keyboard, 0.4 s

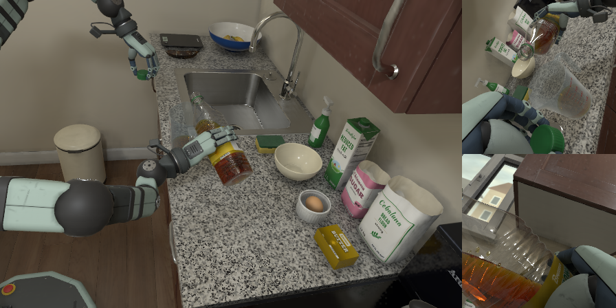R 41 517 694, 64 35 68, 52 -85 -5, 75, tips 13 -4 104, 17 88 105, 2 78 106, -10 82 104. L -205 461 910, -1 100 0, -96 -1 29, 29, tips 13 -19 104, 18 -59 105, 3 -61 105, -10 -55 102. Camera 680, 8 62 78, 99 -13 0

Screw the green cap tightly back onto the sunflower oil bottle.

R> a5 r1 s4 i5 j4 x15 L> x15
